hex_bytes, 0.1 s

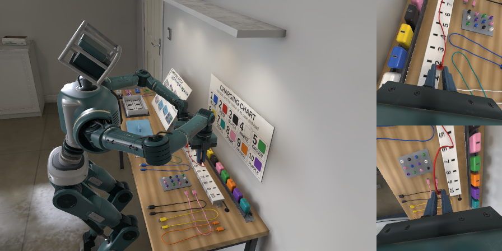R 102 734 1019, -1 100 0, 95 1 31, 11. L 44 844 1321, 18 83 -53, -95 0 -32, 16. Base. Camera 910, 3 49 87, 100 -6 0

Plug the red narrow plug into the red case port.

800800800800800800FFB8007E480F800800800FEE800800800
